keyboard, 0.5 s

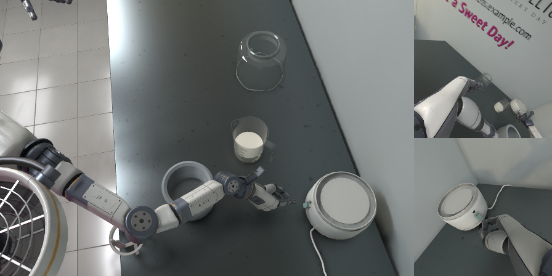R 182 1068 355, 57 58 59, 48 34 -80, 0, tips 33 78 94, 28 107 124, 6 40 64, -10 37 59, -22 37 55. L -462 673 755, 70 38 -60, -60 -13 -79, 96, tips 15 12 123, 21 -106 124, 4 -106 125, -13 -107 122, -28 -104 102. Camera 2080, -4 89 45, 100 5 0

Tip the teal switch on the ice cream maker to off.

R> d20 f24 s1
